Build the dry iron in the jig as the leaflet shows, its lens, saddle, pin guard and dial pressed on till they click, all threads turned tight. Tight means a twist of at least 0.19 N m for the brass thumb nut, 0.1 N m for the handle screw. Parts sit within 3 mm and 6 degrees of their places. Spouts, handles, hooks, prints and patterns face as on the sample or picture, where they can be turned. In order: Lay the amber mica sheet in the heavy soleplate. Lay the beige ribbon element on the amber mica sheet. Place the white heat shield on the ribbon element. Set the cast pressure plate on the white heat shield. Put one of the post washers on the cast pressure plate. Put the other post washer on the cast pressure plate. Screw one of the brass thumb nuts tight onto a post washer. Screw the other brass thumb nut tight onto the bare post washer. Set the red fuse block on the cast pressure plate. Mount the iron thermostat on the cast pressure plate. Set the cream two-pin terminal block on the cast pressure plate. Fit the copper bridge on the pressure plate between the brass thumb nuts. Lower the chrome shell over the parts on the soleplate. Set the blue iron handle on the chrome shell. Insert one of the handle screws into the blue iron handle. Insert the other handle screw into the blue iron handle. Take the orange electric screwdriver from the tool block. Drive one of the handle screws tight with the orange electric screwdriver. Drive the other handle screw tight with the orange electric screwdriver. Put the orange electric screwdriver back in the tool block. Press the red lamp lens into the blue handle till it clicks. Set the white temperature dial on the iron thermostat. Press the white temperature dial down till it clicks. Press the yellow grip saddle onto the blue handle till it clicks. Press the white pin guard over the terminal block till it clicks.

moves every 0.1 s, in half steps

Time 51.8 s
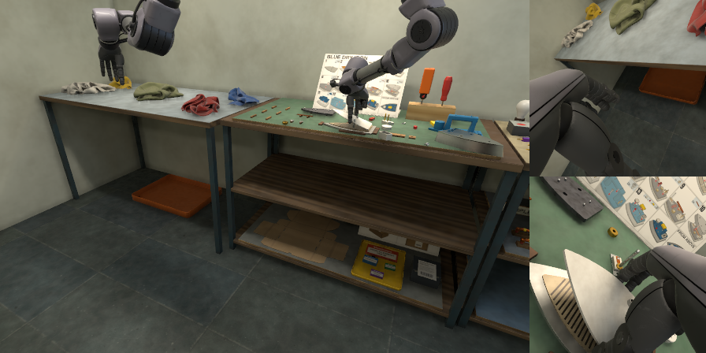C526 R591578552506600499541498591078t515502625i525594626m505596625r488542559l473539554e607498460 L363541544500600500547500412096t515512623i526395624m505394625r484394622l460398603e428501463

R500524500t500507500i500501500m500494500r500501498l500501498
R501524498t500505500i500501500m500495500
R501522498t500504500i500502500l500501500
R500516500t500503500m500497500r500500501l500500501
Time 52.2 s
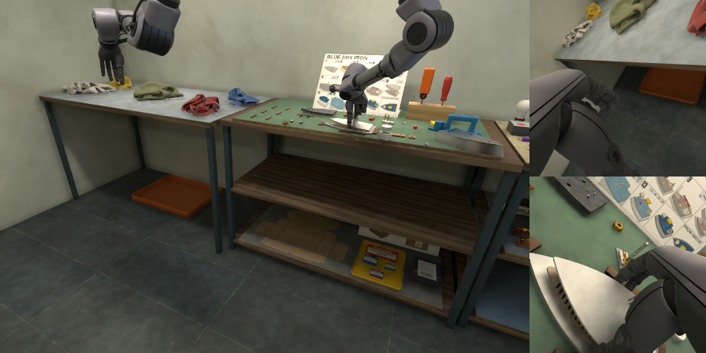C526 R591583552506600499541498591080t515501624i525596626m505597625r488542557l472540553e605499461 L363541544500600500547500412096t515512623i526395624m505394625r484394622l460398603e428501463

R500508500t500501500i500499500m500499500
R500504500t500501500i500499500m500501500r500499500
Rt500499500i500500499r500500499l500500499
Ri500501500m500501500
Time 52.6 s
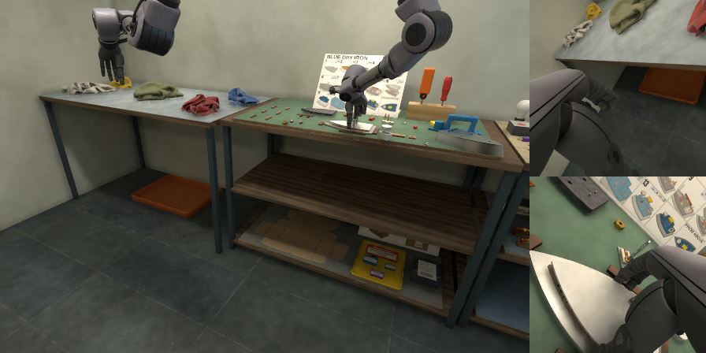C526 R591584552506600499541498591082t515500624i525596626m505598625r488542558l472540553e605500461 L363541544500600500547500412096t515512623i526395624m505394625r484394622l460398603e428501463

Rt500499500i500502500m500501500
Rt500497500i500504500m500503500
Rt500491500i501507499m500506500r500499503l500499503
Rt500489499i501507499m500507500r500499505l500499504
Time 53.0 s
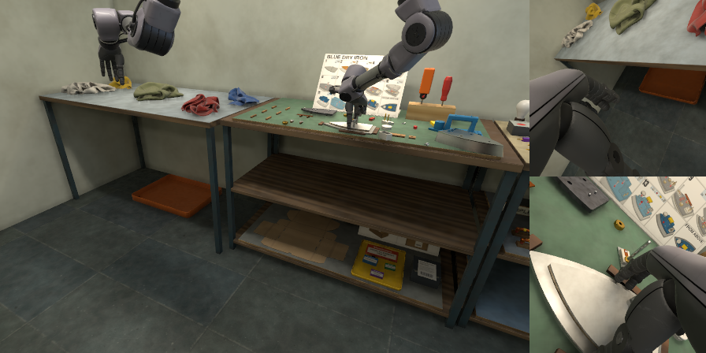C526 R591584552506600499541498591094t515494624i526602625m505603625r488541559l473539554e605500461 L363541544500600500547500412096t515512623i526395624m505394625r484394622l460398603e428501463

Rt500491499r500498506l500498505
Rr500499505l500499504
Rr500499504l500499503
R500498500
